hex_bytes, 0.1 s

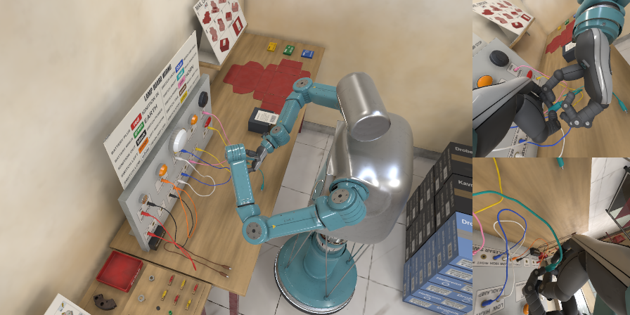R 2 1117 901, -99 -3 -13, 7 71 -70, 13, tips 17 27 107, 17 66 108, 7 44 74. L -5 1129 904, 0 100 0, 20 0 -98, 0, tips 17 -36 105, 19 -56 108, 7 -44 63. Base. Camera 1329, 0 77 64, 100 0 0

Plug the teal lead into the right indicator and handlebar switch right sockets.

800800800800800800EBF80D83380080D7CD800800800800800800800800800800FF5800800800800800800800800800800800800
